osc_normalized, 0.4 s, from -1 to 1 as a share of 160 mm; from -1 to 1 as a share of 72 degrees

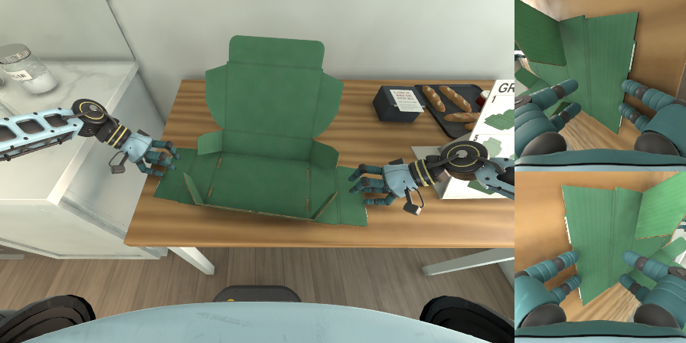R 390 -270 24, 10 65 -75, 11 75 66, 52, tips 19 -34 117, 19 35 118, -19 34 117, -19 -34 117. L 468 253 24, -10 -65 -75, 11 74 -66, 53, tips 19 34 117, 19 -35 118, -19 -35 117, -19 34 117. Base. Head 0 56. Camera 122 0 516, 56 0 -83, 0 -100 0

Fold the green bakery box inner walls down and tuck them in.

[0.006, 0.017, 0.074, 0.000, 0.000, 0.000, 0.04, 0.000, 0.000, 0.000, 0.000, 0.000, 0.000, 0.000, 0.000, 0.000, 0.000, 0.000, 0.000, 0.004, -0.007, 0.077, 0.000, 0.000, 0.000, 0.04, 0.000, 0.000, 0.000, 0.000, 0.000, 0.000, 0.000, 0.000, 0.000, 0.000, 0.000, 0.000, 0.000, 0.000, 0.000, 0.000, 0.000]
